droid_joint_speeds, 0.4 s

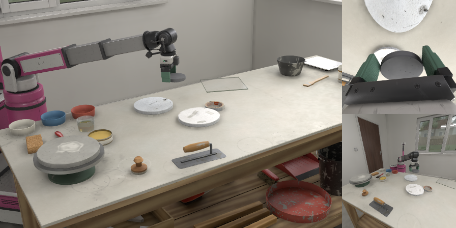R joints 12 104 210 217 0 -104 -11, 859 -192 169, 0 0 -100, 1 100 0, 90. Camera 1398 -2090 822, -25 88 -39, 97 26 -4

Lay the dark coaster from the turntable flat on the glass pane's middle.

[-0.24, -0.02, 0.029, 0.029, 0.00, 0.02, 0.24, 0.15]
